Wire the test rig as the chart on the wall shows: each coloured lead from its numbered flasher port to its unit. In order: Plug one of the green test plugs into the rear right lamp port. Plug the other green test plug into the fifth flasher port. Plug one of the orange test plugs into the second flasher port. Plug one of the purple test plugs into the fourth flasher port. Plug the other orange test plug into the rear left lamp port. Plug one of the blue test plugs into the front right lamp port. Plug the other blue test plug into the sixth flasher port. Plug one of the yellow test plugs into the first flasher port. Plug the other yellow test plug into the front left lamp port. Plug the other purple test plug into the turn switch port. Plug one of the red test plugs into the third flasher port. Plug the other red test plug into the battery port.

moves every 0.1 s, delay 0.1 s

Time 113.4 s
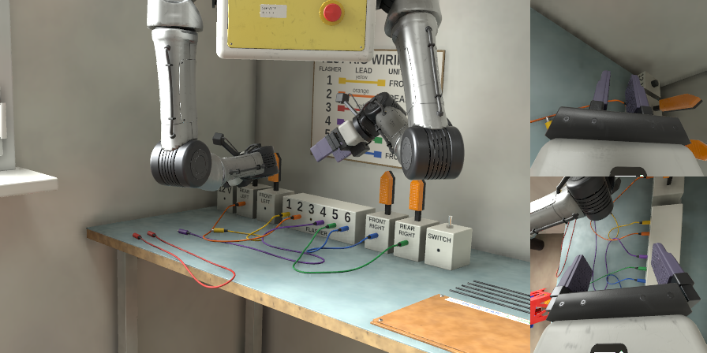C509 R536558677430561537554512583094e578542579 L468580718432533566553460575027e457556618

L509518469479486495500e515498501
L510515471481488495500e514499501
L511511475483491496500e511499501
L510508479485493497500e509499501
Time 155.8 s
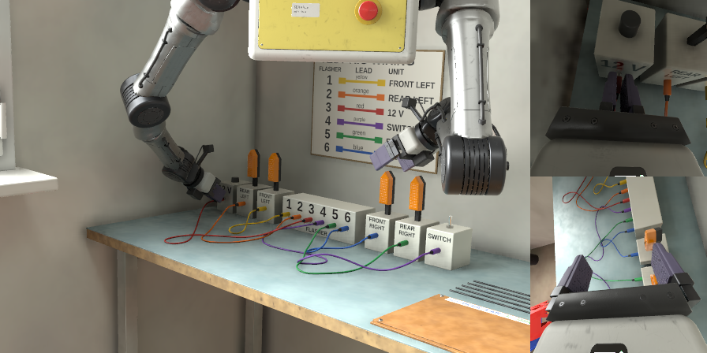C509 R570558649441561553572512568094e587542545 L468601757559557557570500428011e430526665

L510496511
L510496511
L509496509
hold
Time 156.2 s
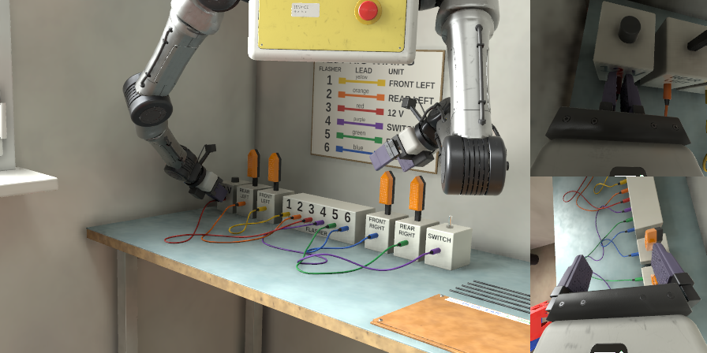C509 R570558649441561553572512568094e587542545 L469601758558558557570500428011e431526667

L507496507
L504498504
L501499502
L499500500
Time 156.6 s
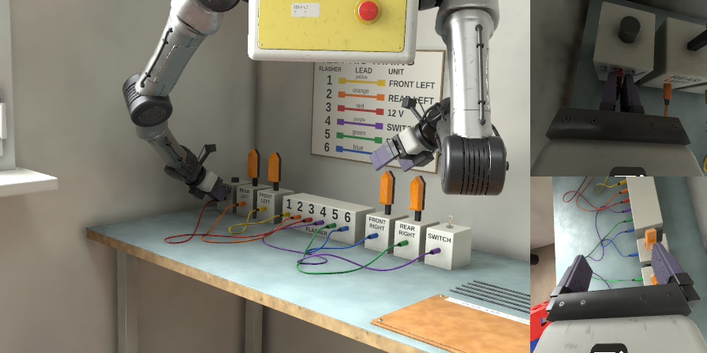C509 R570558649441561553572512568094e587542545 L469601758558557557570500428011e431526667

L498500499
hold
hold
L498501499500500500516
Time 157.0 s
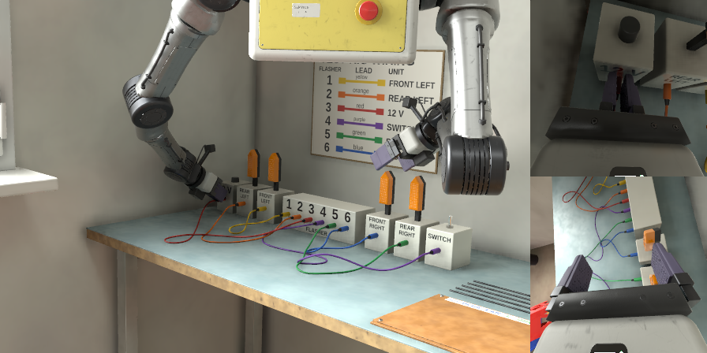C509 R570558649441561553572512568094e587542545 L469601758559556558570500428011e431527666

hold
hold
L499500499
hold
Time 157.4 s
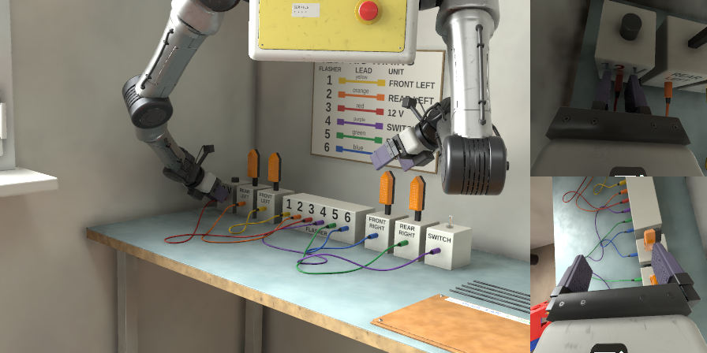C509 R570558649441561553572512568094e587542545 L468601758559556558570500429027e431527665

hold
L499498499
L493490493
L486481487
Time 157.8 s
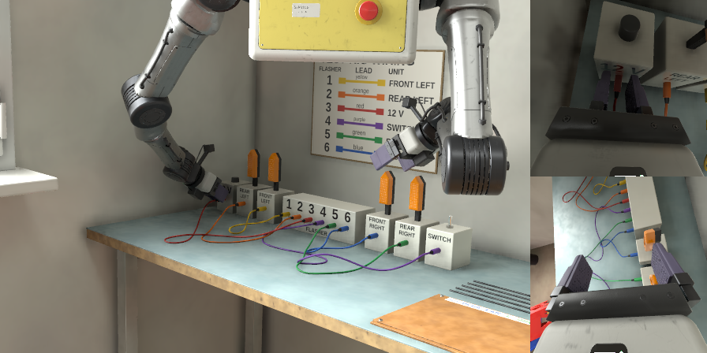C509 R570558649441561553572512568094e587542545 L469600757559556558570500428027e430527665

L479473481
L478468479500500500533
L477467477
L477467477
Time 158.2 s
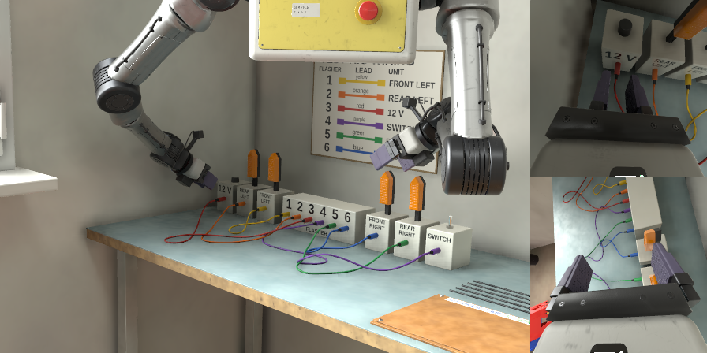C509 R570558649441561553572512568094e587542545 L460588749558556558570501429027e415518658

L477468477
L477469478
L481474482
L485480486
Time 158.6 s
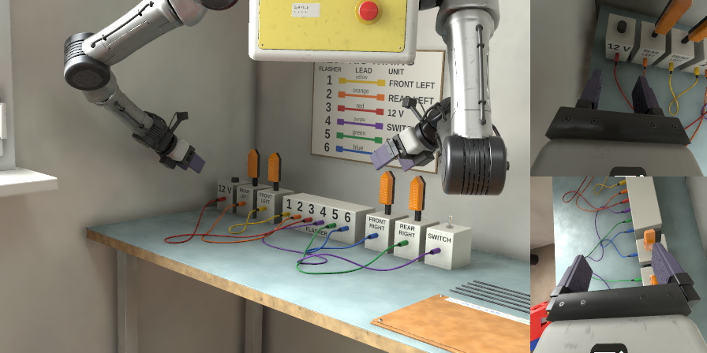C509 R570558649441561553572512568094e587542545 L450575739558557558570501429054e400505650

L493489493
L498496497
hold
hold
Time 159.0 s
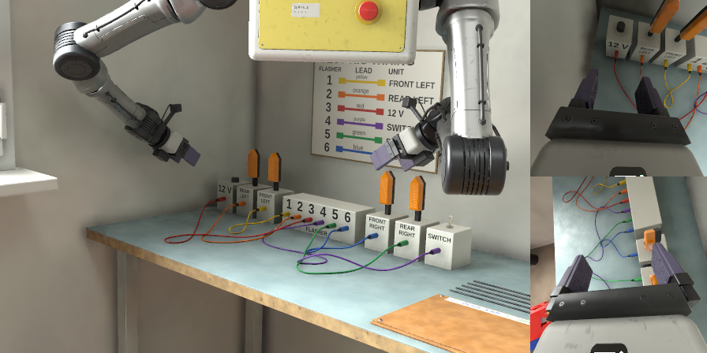C509 R570558649441561553572512568094e587542545 L448571736559556558570501429060e396499646

hold
hold
hold
hold
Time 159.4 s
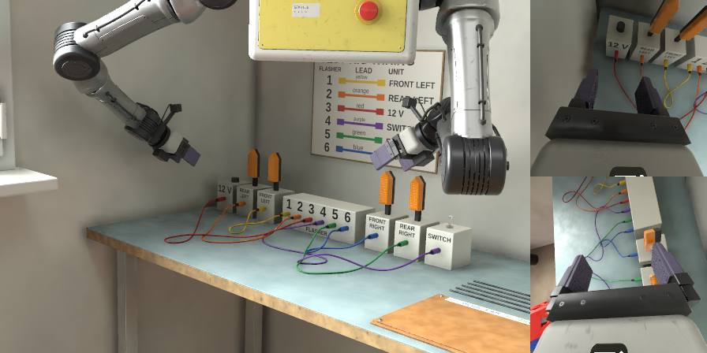C509 R570558649441561553572512568094e587542545 L448571736559556558570501429060e396499646

hold
hold
hold
hold
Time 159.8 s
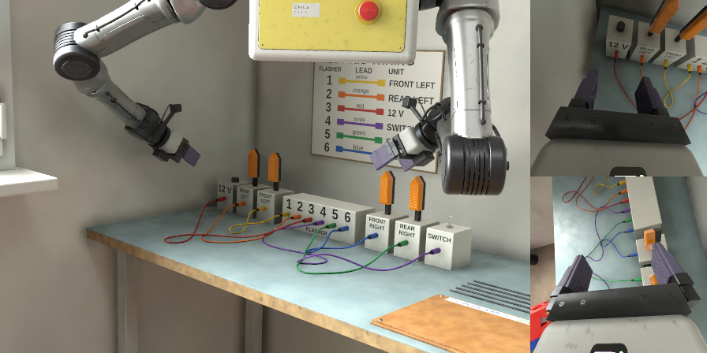C509 R570558649441561553572512568094e587542545 L448571736559556558570501429060e396499646

done
